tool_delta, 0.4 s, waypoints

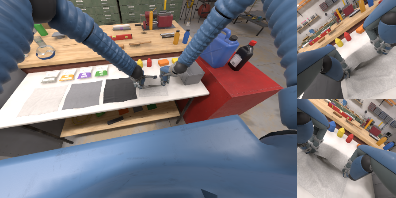R 135 647 641, -1 100 1, -20 -1 98, 0, tips 26 66 199, 37 81 200, 8 78 199, -22 81 194. L -66 647 605, 0 100 2, 13 2 -99, 0, tips 25 -67 198, 36 -83 201, 7 -78 198, -22 -81 193. Camera 1474, 0 81 58, 100 0 0

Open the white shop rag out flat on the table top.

R498499483500500500500t504528489i499486494m500495497r500500500 L501500479t504475491i499518493m500504498r500500500
